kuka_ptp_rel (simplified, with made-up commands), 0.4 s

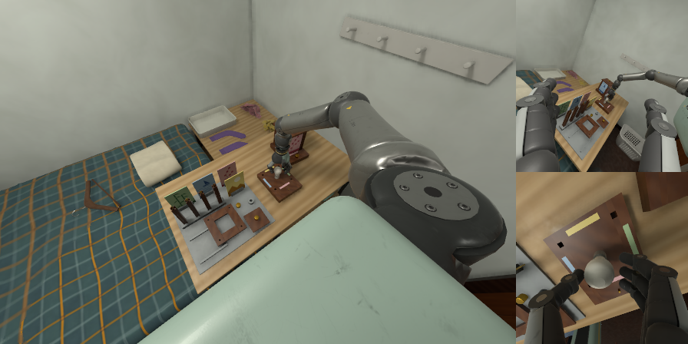R joints 77 49 -122 64 -49 9 -136, 529 -474 103, -1 0 -100, -39 -92 0, 52, tips 0 -36 145, 23 34 147, 0 34 147, -23 34 147. L joints -9 134 -65 130 77 42 -158, 374 317 580, 51 -85 -9, -78 -51 38, 126, tips 0 76 145, 23 -74 147, 0 -74 147, -23 -74 147. Torso joints 930. Base. Head -35 53. Camera 115 -42 868, 49 -34 -80, -57 -82 0

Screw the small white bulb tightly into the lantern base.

R: PTP_REL {A1 -0.16, A2 0.01, A3 0.36, A4 -0.22, A5 -0.26, A6 0.01, A7 0.91}
R: GRIP(43.5)
R: SET_thumb({thumb_x 0.0, thumb_y 6.2, thumb_z -0.2})
R: SET_index({index_x 0.0, index_y -6.2, index_z -0.3})
R: SET_middle({middle_x 0.0, middle_y -5.7, middle_z 0.1})
R: SET_ring({ring_x 0.0, ring_y -6.1, ring_z 0.1})
L: PTP_REL {A1 0.01, A2 0.03, A3 -0.05, A4 0.05, A5 0.02, A6 0.02, A7 -0.04}
